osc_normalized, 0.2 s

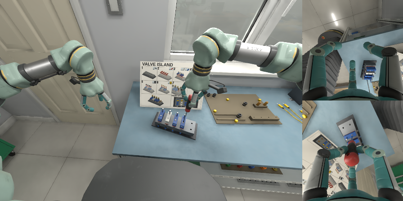R 480 -138 1017, 0 -1 -100, -35 94 -1, 25, tips 0 -21 145, 17 9 145, -19 10 146. L 457 278 980, 0 1 -100, 96 27 0, 62, tips 0 39 147, 34 -19 146, -34 -20 146. Base. Head 5 46. Camera 107 8 1393, 69 6 -72, 8 -100 0

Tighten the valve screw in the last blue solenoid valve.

[0.013, 0.012, 0.000, 0.012, -0.003, -0.680, 0.86, 0.000, 0.000, 0.000, 0.000, 0.000, 0.000, 0.000, 0.000, 0.000, 0.000, 0.000, 0.000, 0.000, 0.000, 0.000, 0.12, 0.000, 0.000, 0.000, 0.000, 0.000, 0.000, 0.000, 0.000, 0.000, 0.000, 0.000, 0.000, 0.000, 0.000]
